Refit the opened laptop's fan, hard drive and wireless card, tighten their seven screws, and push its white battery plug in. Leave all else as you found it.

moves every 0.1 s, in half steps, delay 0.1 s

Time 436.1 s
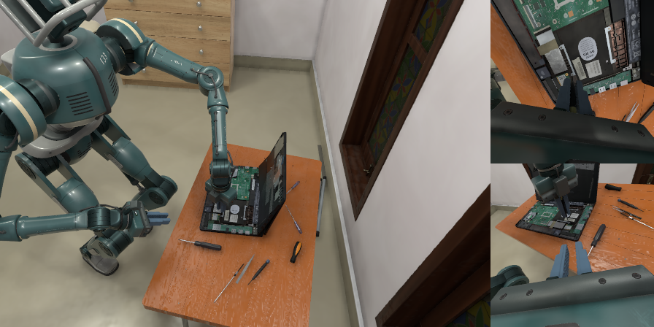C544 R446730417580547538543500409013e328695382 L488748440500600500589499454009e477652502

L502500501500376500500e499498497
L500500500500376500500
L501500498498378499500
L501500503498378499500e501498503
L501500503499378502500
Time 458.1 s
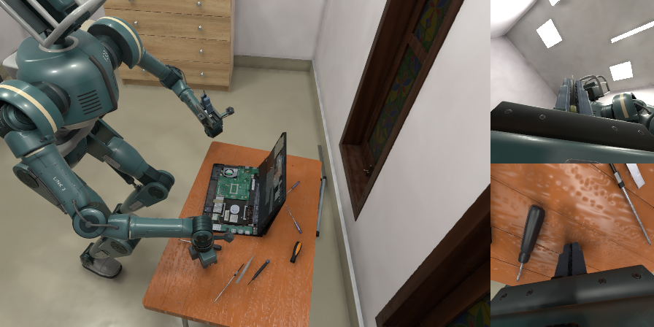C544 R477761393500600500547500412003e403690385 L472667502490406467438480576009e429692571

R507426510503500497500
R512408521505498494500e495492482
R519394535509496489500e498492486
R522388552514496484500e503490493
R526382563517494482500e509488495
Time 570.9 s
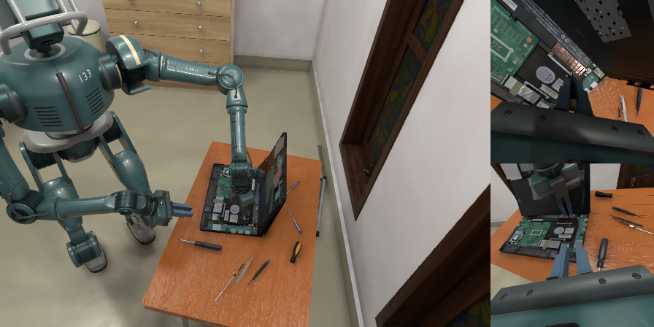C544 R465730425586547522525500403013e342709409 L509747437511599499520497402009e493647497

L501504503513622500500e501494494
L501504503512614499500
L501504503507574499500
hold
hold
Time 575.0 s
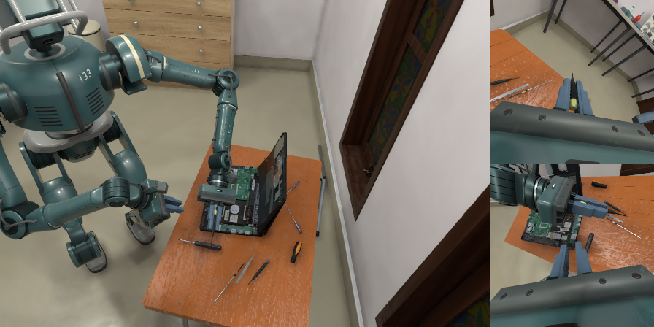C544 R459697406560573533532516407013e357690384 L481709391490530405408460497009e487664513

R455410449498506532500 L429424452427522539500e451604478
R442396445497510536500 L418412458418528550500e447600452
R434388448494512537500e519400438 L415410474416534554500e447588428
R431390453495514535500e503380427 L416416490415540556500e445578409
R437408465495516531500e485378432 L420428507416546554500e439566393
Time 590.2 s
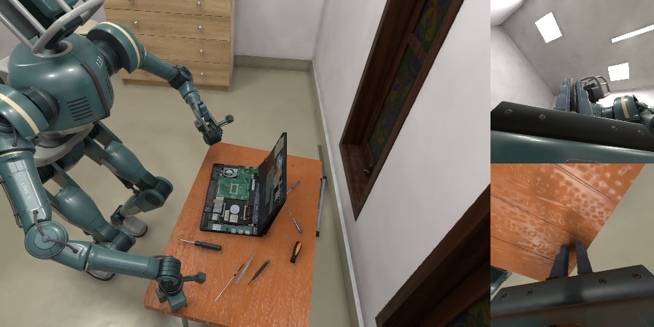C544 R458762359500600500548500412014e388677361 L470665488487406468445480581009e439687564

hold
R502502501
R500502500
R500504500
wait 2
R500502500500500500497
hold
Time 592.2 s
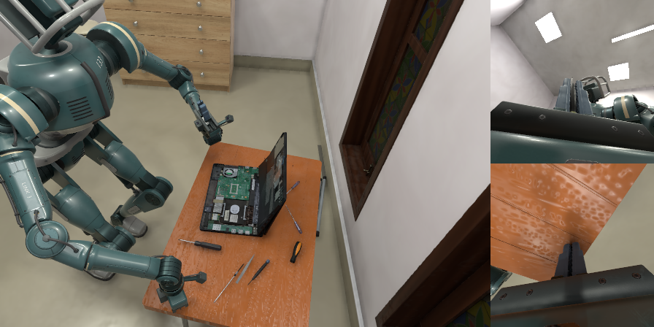C544 R458762359500600501548501412003e388677361 L470665488487406469445481581009e439687564

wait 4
R500498500
R500490500
R502468501
R503446503
R509424515502500496500
R516408532505502494500
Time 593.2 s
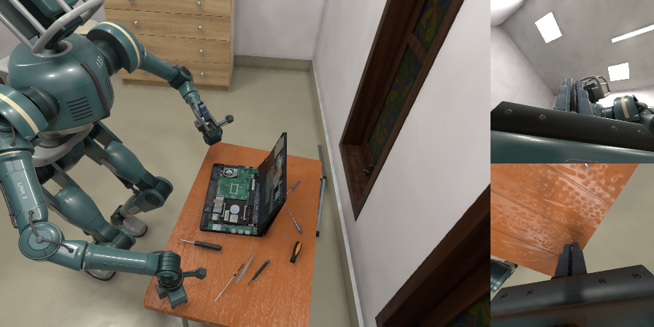C544 R459752361501600501548500412003e386673357 L470665488487406468445480581009e439687564

R527396552511502490500
R532394570515502487500
R533392581517502486500
R533390587517500488500
R529390590518500489500
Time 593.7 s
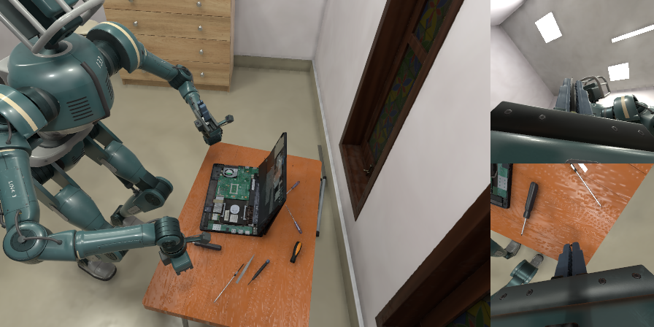C544 R466724378512598513546506412003e386666353 L470665488487406468445480581009e439687564

R525388595518498490500
R517390592515496491500
R515388593514496493500
R509390592512496497500
R503388594512494499500 L501502498
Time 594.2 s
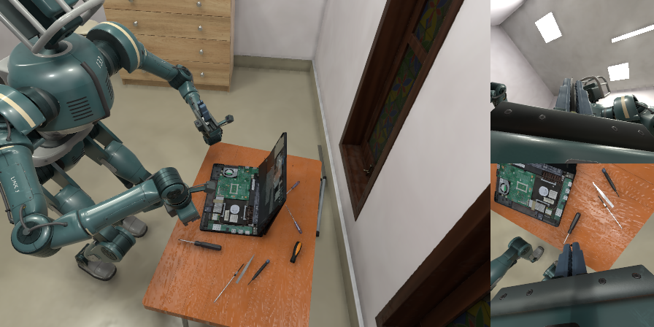C544 R471695403519595526549514414003e394660355 L470665488487406469445480581009e439687564

R497390593509492500500 L503506484501500498500
R493392592506494501500 L504512462499500497500
R490394590505494502500 L507520431498498495500
R487402586503492503500 L509528403498498495500
R489428576500494504500 L511532380500498496500e523534387
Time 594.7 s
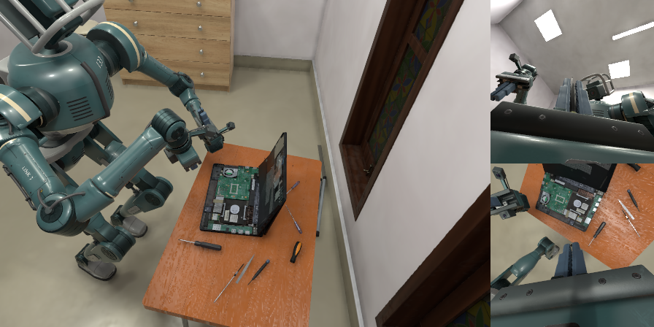C544 R468666427516593532554519418003e409649364 L471669475484406470443483581009e442693550

R491460562500496504500 L507532369e521526378
R497494545 L503526369503500503500e511518380
R502518529499498502500 L499522383504502506500e501512393
R503528517 L497514415e498506422
R503524508500500500500 L497510444503500503500e497502448
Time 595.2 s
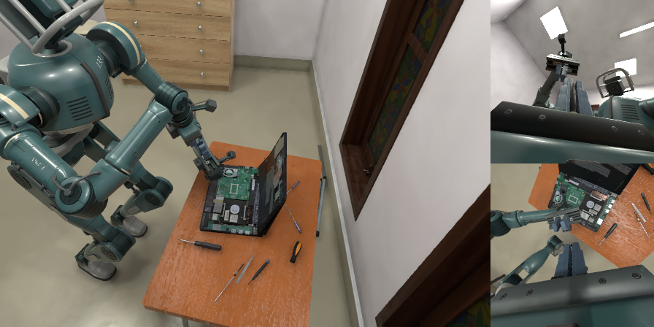C544 R468665438513594531556519419003e415647370 L472676445486406469444482581009e444698522

R501512503 L497504472e499500478
L498500490501500503500
hold
L501500503
hold
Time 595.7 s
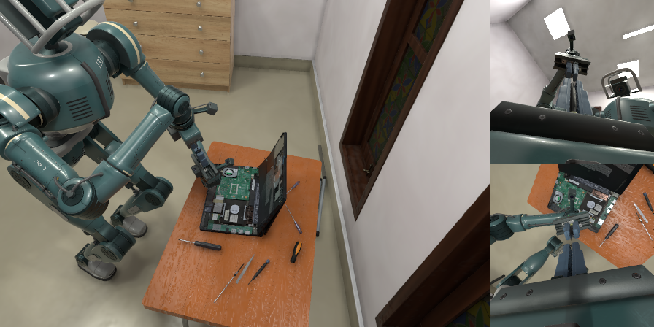C544 R468666438513594532556520419003e415648370 L471676441487406468445480581009e444698519

hold
hold
L502502501
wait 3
R502502501 L500500500503524508500
R503504503 L500500500506548516500
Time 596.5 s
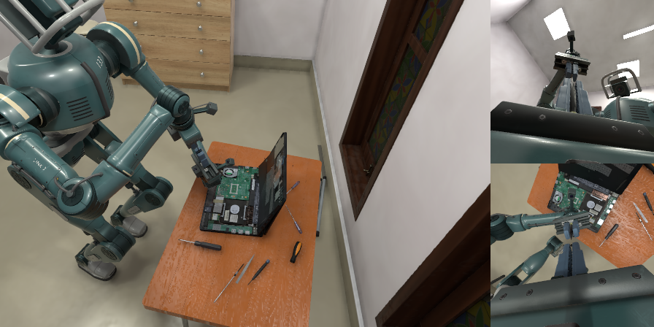C544 R468666438513594532556519419003e415648370 L471676441487406468446480582009e444698519

R504508506 L500500500509556519500
R504508506 L500500500508554517500
R505508504 L500500500506534511500
R503508503 L500500500502512505500
R501506503
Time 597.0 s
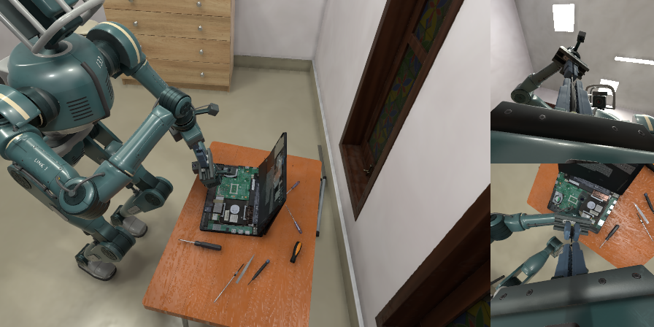C544 R469668439513594532555520419003e415649371 L472676441487406468485470594009e446696519

hold
hold
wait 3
L498498499
R500502500
hold
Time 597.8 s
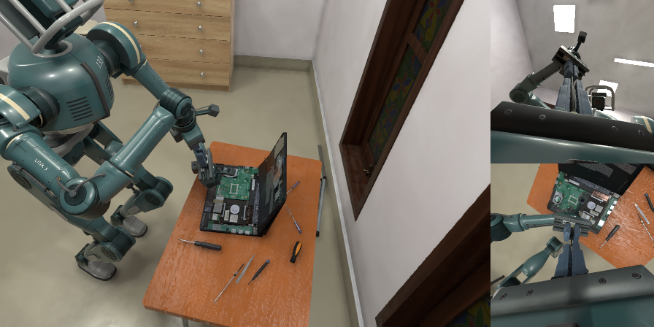C544 R469669439513594532556519419003e415649371 L471676441487406468486470594009e446696519

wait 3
R499500502
hold
hold
R500502500
hold
hold
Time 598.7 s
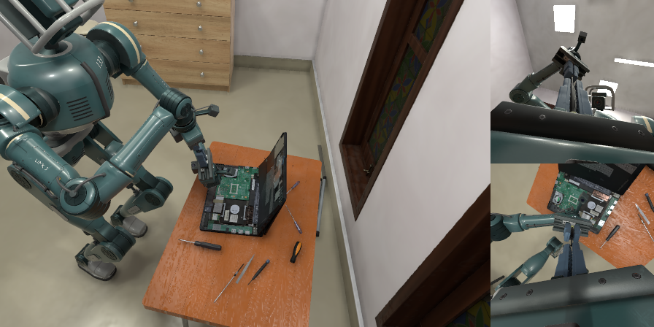C544 R469669439513594532556519419003e415649371 L471676441487406468485470594009e446696519

hold
R500500500500500500510
hold
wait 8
L502506501
L504514502502502501500
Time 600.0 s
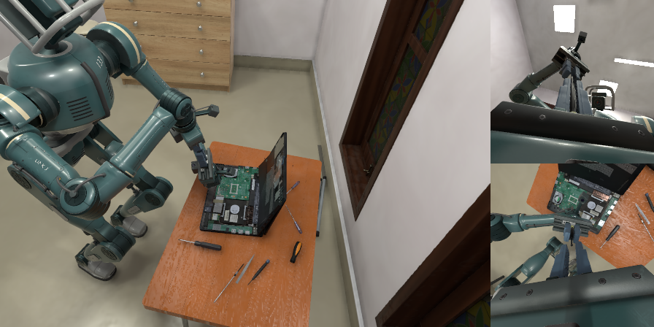C544 R469669439513594532556519419013e415649371 L471676441487406468485470594009e446696519

L508520497506508507500
L517524486511516514500
L531520461524532529500
L542514438535546543500e518484499
L548510419543556559500e525478507
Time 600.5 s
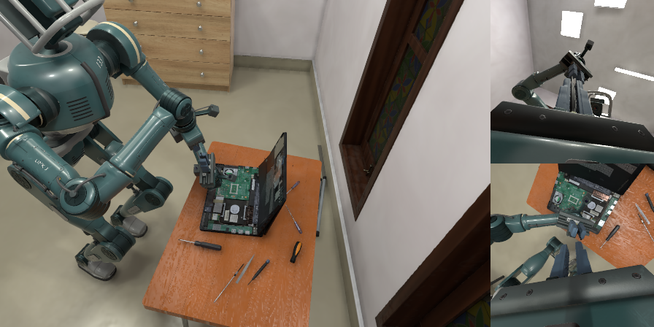C544 R469669439513594532556519419013e415649371 L476681436495409458507458591009e447695517

L552512410549562571500
L551522409547562579500
L545532415546556583500
L540540422544550591500
L537548433543544594500e535464514
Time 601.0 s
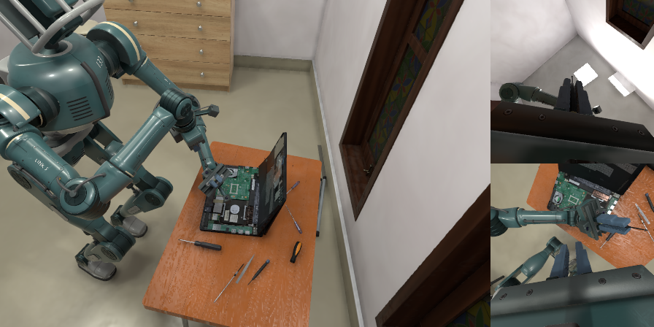C544 R469669439513594532556519419013e415649371 L488687414515437423578459548009e454689519

L531556442541536598500e534462511
R500498500 L526564453540528600500e530462507
R499488497 L518568464539518602500e523468506
R496478494 L513572475539510602500e520472505
R493476490504496500500 L508566488533502586500e511486505
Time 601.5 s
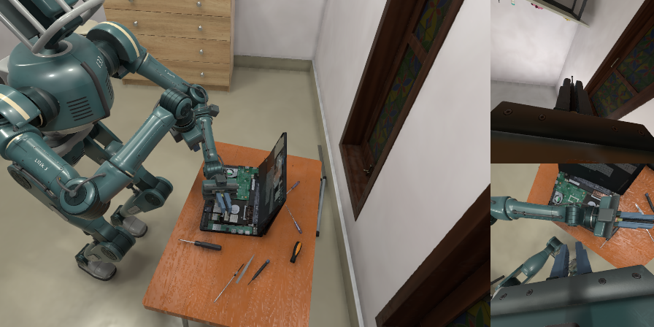C544 R469668439513594532556519419013e415648371 L495702401526489404593531521009e461680521

R491480491510492498500 L504556495528494572500e497504503
R491484491512488499500 L503548499526492563500e473536501
R489494495515486496500 L495542502523492555500e445568495
R488510501520482494500 L499542513520488547500e441570490
R485520504526480492500 L503538517520486542500e455548488
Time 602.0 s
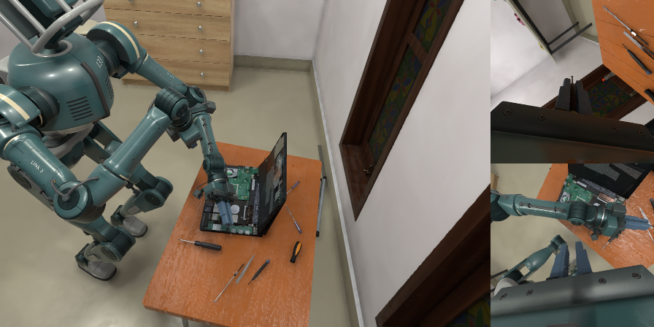C544 R466664437512590542563526427013e411652367 L495716400525528407559572538009e453690520

R485520504527478493500 L503534517518484541500e475524487
R483528503531476490500 L498536519521482545500e486512487
R475554506552472478500 L493550534532468561500e488508483
R467578505571472464500 L489560552541454574500e492504479
R469588495573490456500 L488558565546446572500e498500479
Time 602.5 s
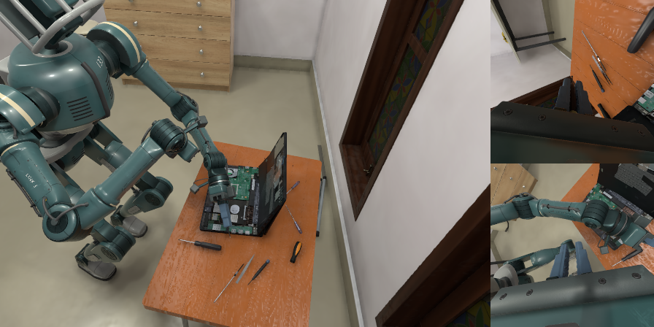C544 R461674439509567574582537456013e394673362 L494727407522559423512577562009e448694516

R474588484564510452500 L486550573547442566500e503496479
R479598468544532456500 L485540581548436559500e505492480
R482610457526550462500 L483532591551428552500e507490479
R479620444504562473500e342536522 L482524597554426545500
R475630436482566487500 L481520599554428536500
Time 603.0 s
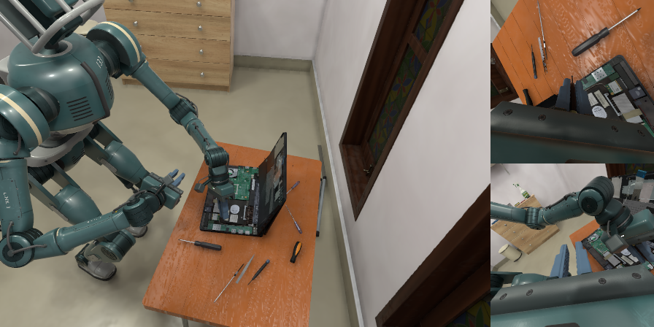C544 R455699432546522586584522450013e353696367 L490738428511594467438532571009e449692511

R471618438470556499500 L484520578543442526500
R469600448465542508500 L489522552530462516500
R472580456466532511500e451488502 L494524532520478509500
R474562466473524510500 L497522516509488504500
R482544476481516509500 L498518505
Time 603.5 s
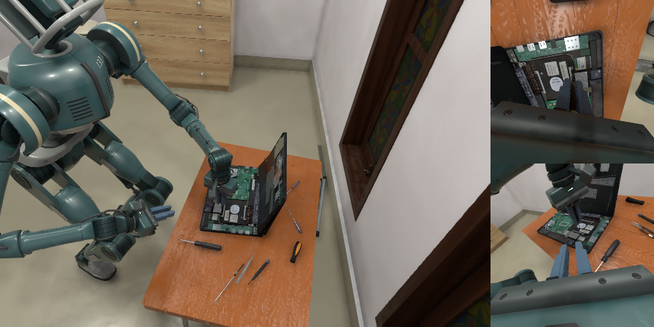C544 R448725418575541552555504417013e334693368 L487744443500600500411500546009e449692508

R492522488489508506500 L500510500500500500500
R498508495
hold
hold
Le506496505
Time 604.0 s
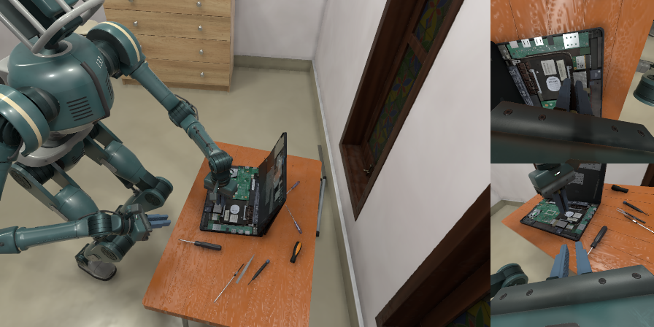C544 R446730415576547545550500414013e332694371 L487745444500600500411500545009e449692508

Le521482512
Le536470518
Le539462520
Le538460517
Le538456513
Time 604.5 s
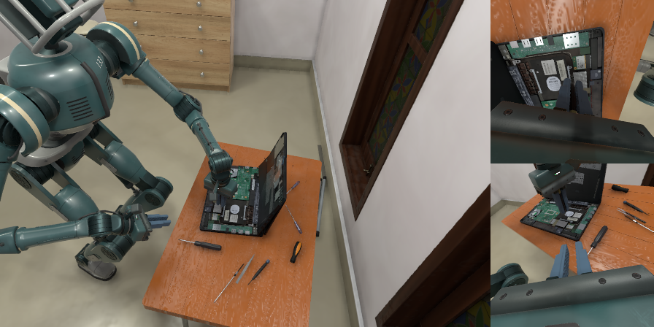C544 R446730415576547545551500414013e332694371 L487745444501600500411500545009e457685512

Le535456510
L500500500e534452507
Le531450503
Le529450498
L500500500499500502500e525452494
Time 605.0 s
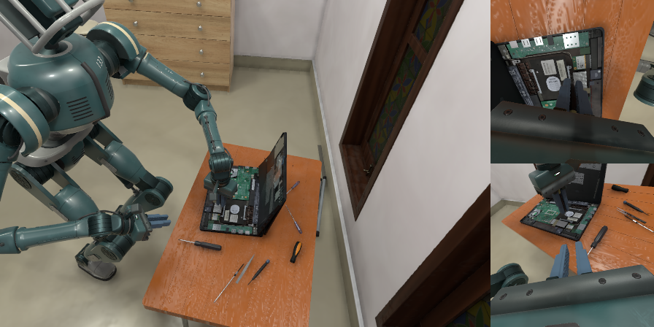C544 R446730415576547545551500414013e332694371 L487746443501600500411500545009e465672513

Le523448493
Le521446488
R500500500 Le517446486
Le514448480
Le511448481
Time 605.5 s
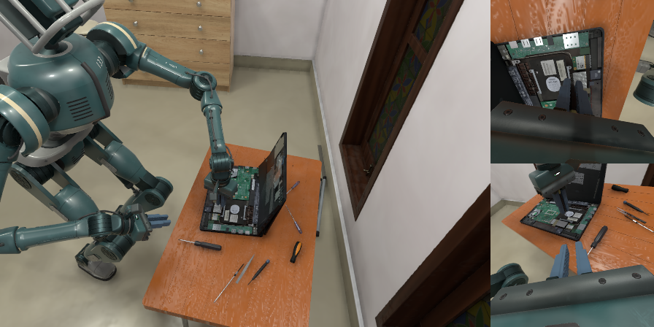C544 R446730415576547545551500414013e332694371 L487746443500600500411500545009e470659510

Le508454477
hold
L500498500
hold
hold
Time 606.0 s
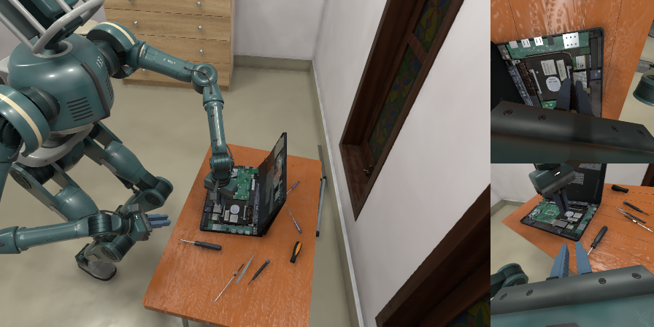C544 R446730415576547545551500414013e332694371 L487745443500600500411500545009e471653507

L495504496500478500500
L493508492500454500500e497502488
L489510491500444500500e496502489
L491508491498448499500e498502490
L494506495500466500500
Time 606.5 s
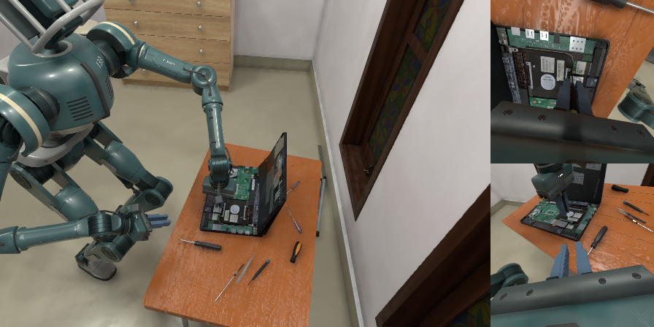C544 R446730415576547545551500414013e332694371 L486747442500600500401500512009e471653505

hold
L500500500500498500500
hold
L500502500
L500508500
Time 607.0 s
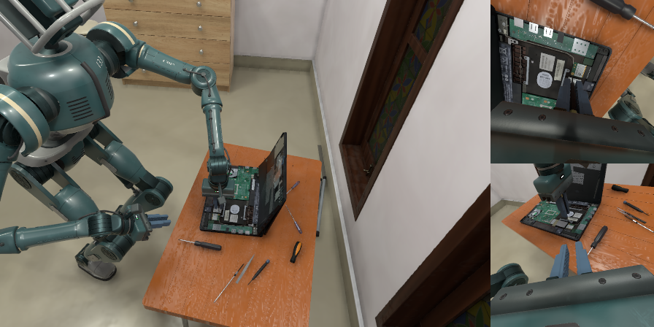C544 R446730415576547545551500414013e332694371 L485748442500600500400500506009e471654504

L497514501
L499512502
L500508500
hold
hold
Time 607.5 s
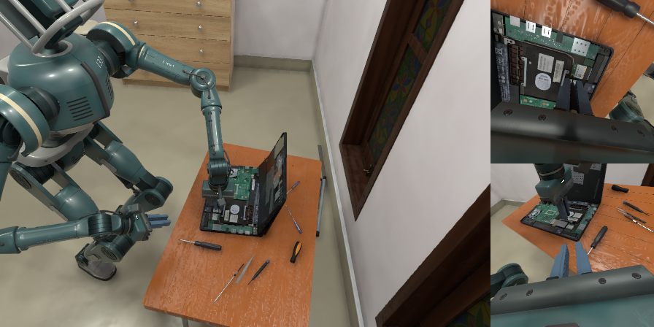C544 R446730415576547545551500414013e332694371 L485750442500600500400500506009e470655504

hold
hold
hold
hold
L501500503
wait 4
L499500497
hold
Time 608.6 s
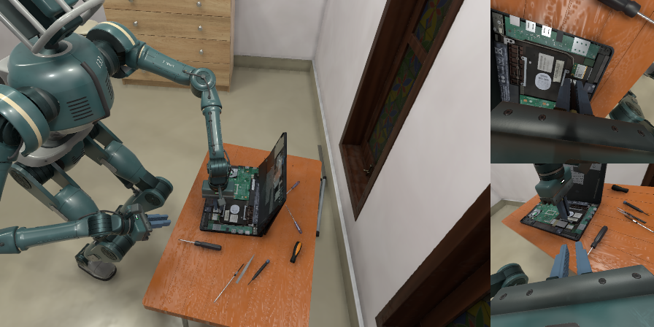C544 R446730415576547545551500414013e332694371 L485750442500600500400500506009e470655504

hold
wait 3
L502500501
hold
hold
hold
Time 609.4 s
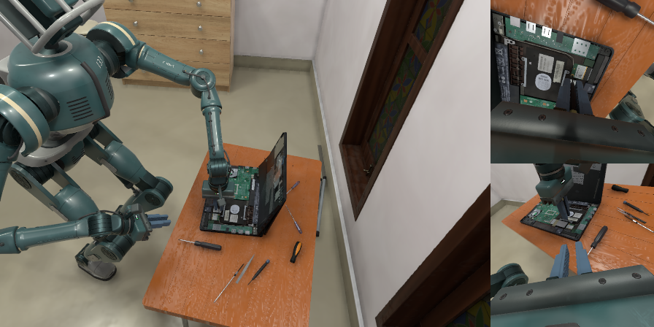C544 R446730415576547545551500414013e332694371 L485750442500600500400500506009e470655504

hold
L499500502
hold
L500500500
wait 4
L498500499
hold
hold
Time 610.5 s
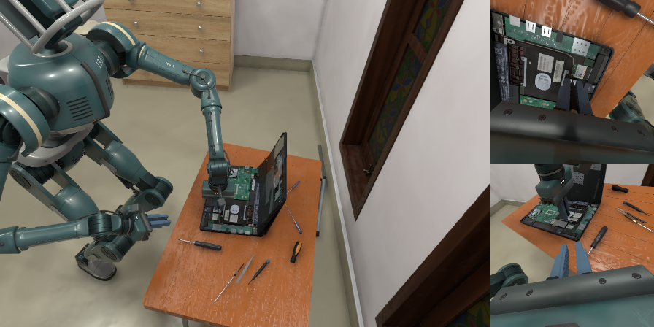C544 R446730415576547545551500414013e332694371 L485750442500600500400500506009e470655504

hold
hold
hold
L502500501
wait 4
R500504500 L500504500
R500506500e501504498 L500506500e501504498
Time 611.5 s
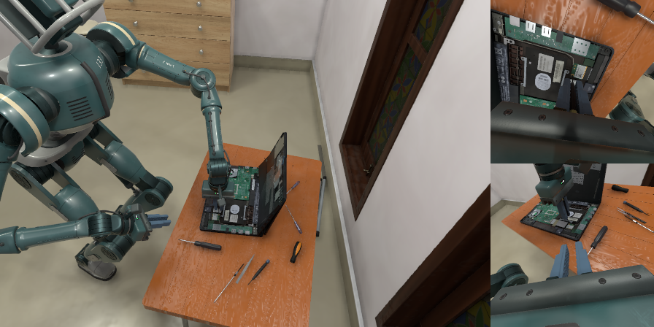C544 R446730415576547545551500414013e332694371 L485750442500600500400500506009e470655504

Le501504498
hold
hold
hold
L500500500500510500500
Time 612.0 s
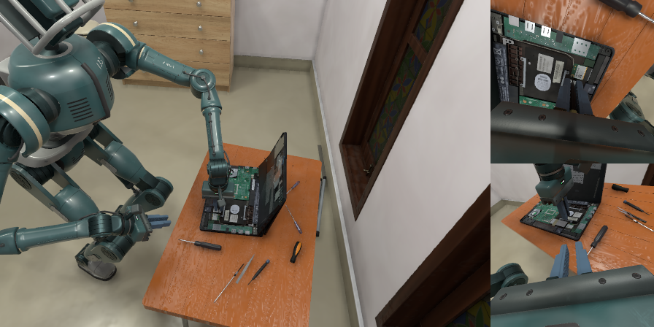C544 R446730415576547545551500414013e332695371 L485751442500600500400500506009e470656504

L500502500500520500500
L500502500500528500500
L500502500500532500500
L500502500500538500500
L500502500502546501500
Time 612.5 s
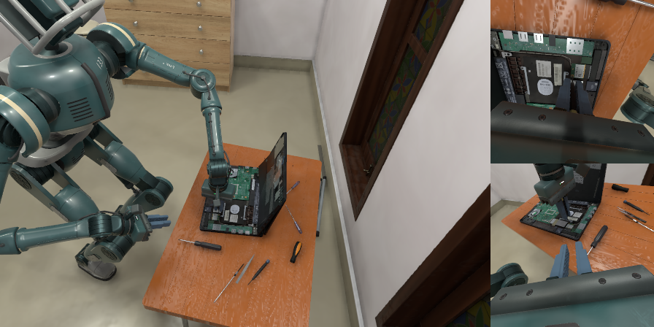C544 R446730415576547545551500414013e332695371 L485751442500600500405500531009e470656504

L500502500502552501500
L500502500500556500500e501498494
L500502500500556500500
L500502500500556500500
L500502500500552500500
